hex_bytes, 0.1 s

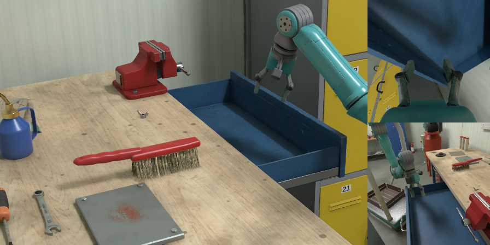R 214 608 1621, -23 94 27, -94 -28 20, 67. Camera 781, -2 39 92, 100 5 0

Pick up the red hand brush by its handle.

90F8BC7947AA8188A04D5
